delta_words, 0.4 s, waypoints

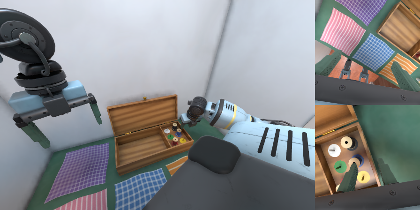R 181 479 490, -8 95 31, 97 0 23, 44. L -223 211 202, 0 100 0, 74 0 67, 110. Base. Head -42 33. Camera 616, 0 55 84, 100 0 0

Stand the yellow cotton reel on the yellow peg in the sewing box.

R right 157 down 17 near 25 tipnear 4 cw 26 L right 0 tipaway 0
